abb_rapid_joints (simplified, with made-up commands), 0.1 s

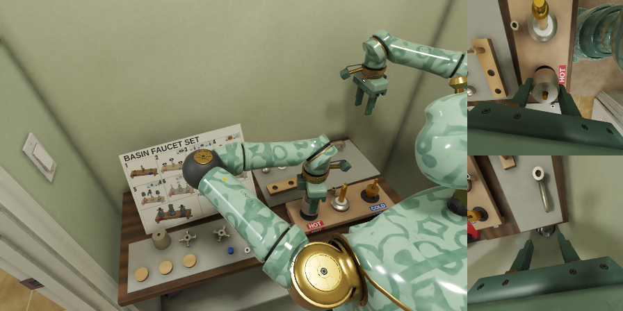R joints 118 24 -98 67 -114 118 -88, 594 -172 1080, 1 0 -100, 100 1 1, 49. L joints 114 35 -102 130 -113 96 -40, 359 112 963, 0 0 -100, -97 25 0, 49. Torso joints 281. Base. Camera -97 381 1675, 71 -9 -70, -23 -97 -10
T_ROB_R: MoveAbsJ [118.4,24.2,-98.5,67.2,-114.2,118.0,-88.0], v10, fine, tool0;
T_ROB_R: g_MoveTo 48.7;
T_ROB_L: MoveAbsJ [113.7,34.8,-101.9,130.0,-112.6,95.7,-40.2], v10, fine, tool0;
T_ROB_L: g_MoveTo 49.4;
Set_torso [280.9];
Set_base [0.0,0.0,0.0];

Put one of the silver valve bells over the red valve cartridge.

T_ROB_R: MoveAbsJ [118.5,24.3,-98.5,67.2,-114.2,118.0,-88.0], v10, fine, tool0;
T_ROB_L: MoveAbsJ [111.3,34.4,-103.6,130.1,-115.4,94.0,-38.7], v150, fine, tool0;
T_ROB_L: g_MoveTo 44.8;
